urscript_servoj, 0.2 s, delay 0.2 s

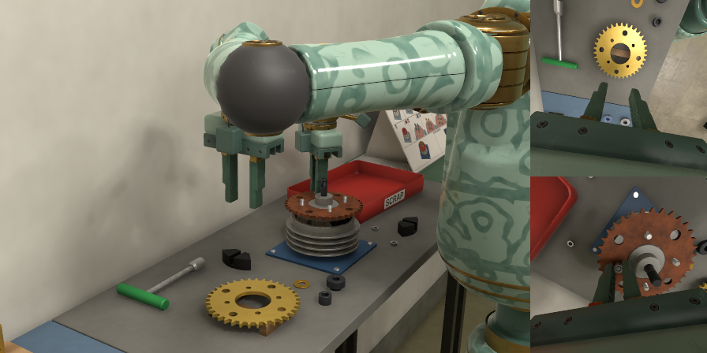R joints 63 15 -71 98 107 -129 -112, 418 -26 958, 0 0 -100, -79 61 0, 12. L joints 96 72 -94 128 122 -106 -1, 359 306 1051, 0 0 -100, -100 1 0, 34. Torso joints 390. Base. Camera -196 1081 1402, 53 -79 -32, -83 -56 0
servoj([1.0977, 0.2539, -1.2317, 1.7070, 1.8639, -2.2544, -1.9468]) # right
rq_move(227) # right
servoj([1.6737, 1.2543, -1.6336, 2.2385, 2.1330, -1.8524, -0.0095]) # left
rq_move(177) # left
set_torso([0.390])
set_base([0.000, 0.000, 0.0000])

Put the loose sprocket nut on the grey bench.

servoj([1.0566, 0.2370, -1.1716, 1.7084, 1.8798, -2.3406, -2.4503]) # right
rq_move(235) # right
servoj([1.6724, 1.2536, -1.6341, 2.2379, 2.1309, -1.8510, -0.0099]) # left
set_base([0.000, 0.000, -0.0001])
